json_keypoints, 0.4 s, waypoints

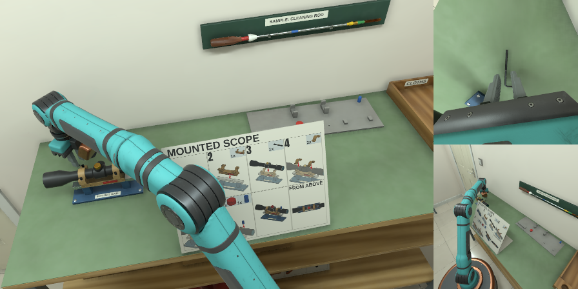R 726 601 886, 0 0 -100, 87 -50 0, 23. Base. Camera -147 204 1757, 70 -6 -72, -15 -99 -7
{"arm": {"points": [726.1, 600.3, 1006.0, 707.5, 611.3, 886.1, 744.5, 590.0, 886.0]}, "base": [0.0, 0.0, 0.000]}

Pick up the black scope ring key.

{"arm": {"points": [725.2, 599.6, 981.1, 706.6, 610.7, 861.2, 743.6, 589.4, 861.1]}, "base": [0.0, -0.2, 0.000]}
